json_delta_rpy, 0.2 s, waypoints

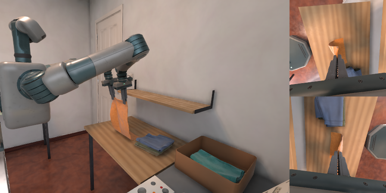R 611 -112 316, 20 6 -98, -97 14 -19, 3. L 635 71 316, 19 -11 -98, 97 -13 20, 3. Base. Camera -67 -921 564, 73 66 -19, 67 -74 4

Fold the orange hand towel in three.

{"right": {"position": {"x": -32.6, "y": 3.8, "z": -35.7}, "rotation": {"roll": 0.9, "pitch": 7.1, "yaw": 0.6}, "grip": 0.03}, "left": {"position": {"x": -32.6, "y": 3.8, "z": -35.7}, "rotation": {"roll": 0.8, "pitch": 7.1, "yaw": 0.0}, "grip": 0.03}, "base": {"forward": -0.1, "left": -0.1, "turn_left": 0.0}}
